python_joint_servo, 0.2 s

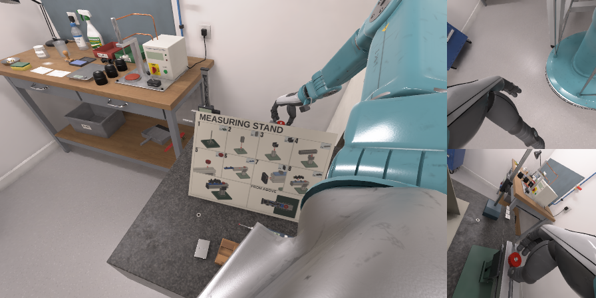R joints -27 117 -41 80 50 23 72, 338 -672 1008, 0 -2 -100, 99 -15 0, 39, tips 15 20 124, 22 73 125, 4 74 125. L joints -26 29 -32 63 -1 -16 43, 9 325 582, -47 0 -88, -88 0 47, 96, tips 15 12 123, 21 -106 124, 4 -106 125. Torso joints 418. Base. Head -48 45. Camera 90 -60 1477, 47 -53 -71, -74 -67 0
right.servo_j([-0.468, 2.039, -0.717, 1.389, 0.871, 0.403, 1.253])
right.gripper.move(0.039)
right.move_thumb(0.015, 0.020, 0.124)
right.move_index(0.022, 0.073, 0.125)
right.move_middle(0.004, 0.074, 0.125)
left.servo_j([-0.452, 0.511, -0.563, 1.098, -0.015, -0.287, 0.754])
left.gripper.move(0.096)
left.move_thumb(0.015, 0.012, 0.123)
left.move_index(0.021, -0.106, 0.124)
left.move_middle(0.004, -0.106, 0.125)
torso.move(0.418)
base.move(0.000, 0.000, 0.000)
head.move(-0.839, 0.785)

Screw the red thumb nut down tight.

right.servo_j([-0.631, 2.001, -0.616, 1.185, 0.676, 0.710, 1.218])
right.gripper.move(0.034)
right.move_thumb(0.015, 0.025, 0.124)
right.move_index(0.021, 0.069, 0.125)
right.move_middle(0.004, 0.069, 0.125)
left.servo_j([-0.452, 0.511, -0.563, 1.098, -0.015, -0.286, 0.754])
head.move(-0.841, 0.787)
